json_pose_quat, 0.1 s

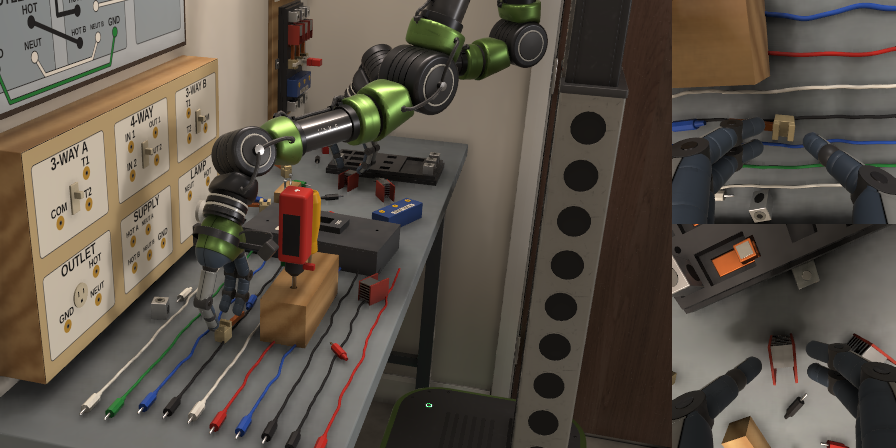R 364 -54 905, -3 0 -100, -96 28 3, 41, tips 0 -29 145, 12 28 147, -12 29 146. L 385 671 897, 0 -2 -100, 14 99 -2, 35, tips 0 26 146, 12 -26 146, -12 -26 147. Base. Camera -35 1703 1492, 22 -90 -38, -97 -25 4
{"right": {"position": [0.364, -0.054, 0.905], "rotation": [0.009, 0.598, -0.801, -0.010], "gripper": 0.041, "thumb": [0.000, -0.029, 0.145], "index": [0.012, 0.028, 0.147], "middle": [-0.012, 0.029, 0.146]}, "left": {"position": [0.385, 0.671, 0.897], "rotation": [0.003, 0.070, 0.997, -0.012], "gripper": 0.035, "thumb": [0.000, 0.026, 0.146], "index": [0.012, -0.026, 0.146], "middle": [-0.012, -0.026, 0.147]}, "base": [0.000, 0.000, 0.000]}

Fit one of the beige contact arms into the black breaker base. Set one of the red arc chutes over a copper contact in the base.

{"right": {"position": [0.365, -0.055, 0.890], "gripper": 0.032, "thumb": [0.000, -0.024, 0.145], "index": [0.012, 0.023, 0.147], "middle": [-0.012, 0.024, 0.146]}, "left": {"position": [0.385, 0.669, 0.880], "gripper": 0.027, "thumb": [0.000, 0.021, 0.146], "index": [0.012, -0.022, 0.146], "middle": [-0.012, -0.021, 0.147]}}
